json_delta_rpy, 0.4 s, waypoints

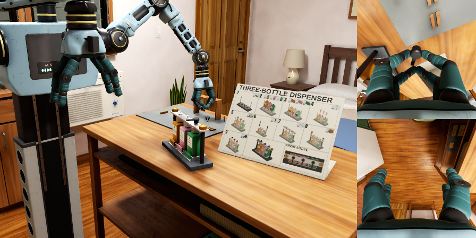R 555 -125 382, 0 0 -100, 0 100 0, 112, tips 19 -66 131, 19 66 131, -19 66 131, -19 -66 131. L 215 613 145, 19 -4 -98, 38 92 4, 17, tips 18 16 130, 19 -17 131, -19 -5 126, -19 5 127. Base. Camera 1198 -445 548, -70 64 -31, 67 74 1

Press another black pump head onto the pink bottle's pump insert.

{"right": {"position": {"x": -0.1, "y": -0.1, "z": 0.1}, "rotation": {"roll": 0.0, "pitch": -0.1, "yaw": 0.0}}, "left": {"position": {"x": 52.1, "y": -113.4, "z": 46.6}, "rotation": {"roll": -3.5, "pitch": 0.8, "yaw": -30.0}, "grip": 0.01, "thumb": {"thumb_x": 0.1, "thumb_y": -21.5, "thumb_z": -10.0}, "index": {"index_x": 0.0, "index_y": 33.1, "index_z": -18.1}, "middle": {"middle_x": 0.0, "middle_y": 19.7, "middle_z": -12.1}, "ring": {"ring_x": 0.0, "ring_y": -19.9, "ring_z": -12.2}}, "base": {"forward": -0.1, "left": 0.0, "turn_left": 0.0}}
